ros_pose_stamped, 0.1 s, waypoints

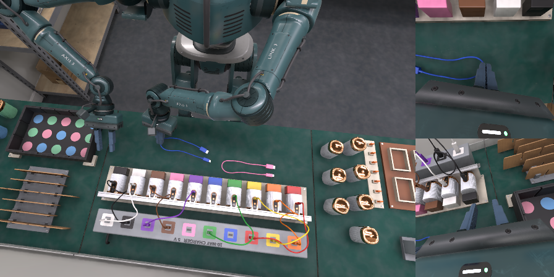R 415 -323 84, 79 2 -62, 2 -100 -1, 34. L 352 -154 38, 39 -10 -92, -25 -97 0, 1. Base. Camera 606 63 825, -34 -5 -94, -13 99 -1
right_pose: {position: {x: 0.4149, y: -0.3233, z: 0.0839}, orientation: {x: -0.899, y: -0.006, z: -0.438, w: 0.007}}
right_gripper: {position: 0.0338}
left_pose: {position: {x: 0.3518, y: -0.1538, z: 0.0377}, orientation: {x: 0.970, y: -0.126, z: 0.204, w: 0.025}}
left_gripper: {position: 0.0011}
base: {forward: 0.0000, left: 0.0000, turn_left: 0.000}

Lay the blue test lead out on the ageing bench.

right_pose: {position: {x: 0.4147, y: -0.3231, z: 0.0832}, orientation: {x: -0.899, y: -0.006, z: -0.438, w: 0.007}}
left_pose: {position: {x: 0.3521, y: -0.1533, z: 0.0378}, orientation: {x: 0.972, y: -0.121, z: 0.201, w: 0.025}}
left_gripper: {position: 0.0000}
base: {forward: -0.0002, left: -0.0001, turn_left: 0.001}
